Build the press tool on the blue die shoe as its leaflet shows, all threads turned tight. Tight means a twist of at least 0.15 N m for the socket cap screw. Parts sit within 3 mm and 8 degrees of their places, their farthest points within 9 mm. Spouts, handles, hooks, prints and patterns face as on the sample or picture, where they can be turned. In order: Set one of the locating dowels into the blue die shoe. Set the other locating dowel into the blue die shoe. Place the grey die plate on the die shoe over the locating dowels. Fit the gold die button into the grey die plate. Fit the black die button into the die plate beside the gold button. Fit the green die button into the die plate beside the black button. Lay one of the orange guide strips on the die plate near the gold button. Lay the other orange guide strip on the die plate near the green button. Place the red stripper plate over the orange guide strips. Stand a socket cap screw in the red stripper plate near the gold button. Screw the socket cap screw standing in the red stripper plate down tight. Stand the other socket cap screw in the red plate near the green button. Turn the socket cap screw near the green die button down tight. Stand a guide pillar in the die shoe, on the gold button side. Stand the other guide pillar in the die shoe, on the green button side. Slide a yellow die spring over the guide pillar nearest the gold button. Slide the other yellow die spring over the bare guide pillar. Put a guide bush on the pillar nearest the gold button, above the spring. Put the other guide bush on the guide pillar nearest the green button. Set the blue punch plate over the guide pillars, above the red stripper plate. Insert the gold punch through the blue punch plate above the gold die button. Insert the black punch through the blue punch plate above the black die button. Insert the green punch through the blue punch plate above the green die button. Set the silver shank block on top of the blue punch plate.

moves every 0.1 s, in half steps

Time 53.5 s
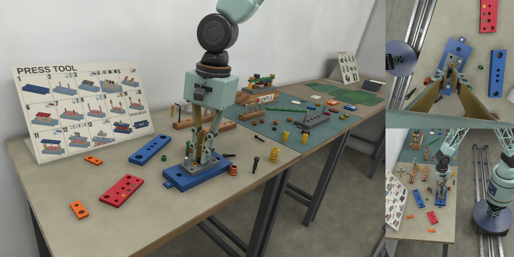C524 R519594413500600501416500555015e583414387

hold
hold
hold
hold
hold
hold
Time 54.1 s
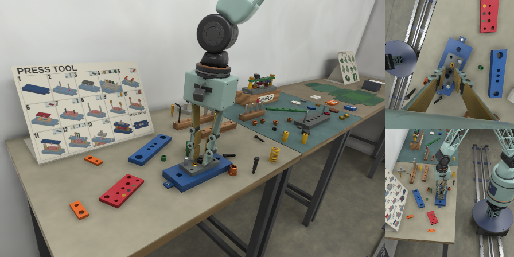C524 R519594413500600501416500555029e583414387

R500490500
R500480500
hold
R500494500
hold
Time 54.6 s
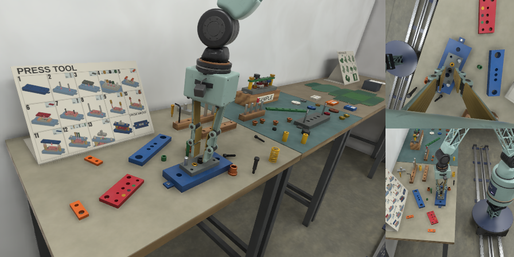C524 R519592413500600501416500555029e585413387

hold
R500502500500500500480
hold
R500500500
hold
